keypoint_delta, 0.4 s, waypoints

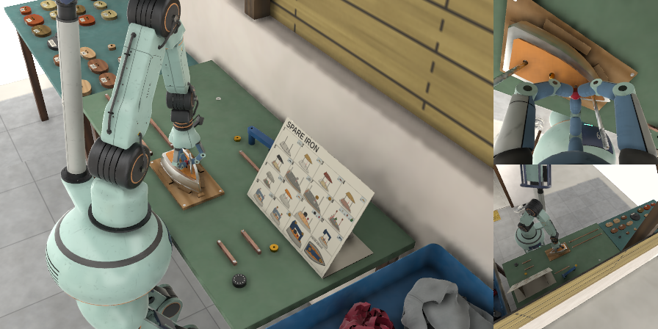R -193 1174 1446, 0 100 0, 51 0 -86, 11, tips 0 -13 132, 11 6 132, -12 7 132. Base. Camera 1246, 0 63 78, 100 0 0

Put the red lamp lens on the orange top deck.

R501505500505499491495499509t500502499i496498498m504497497 B500500500
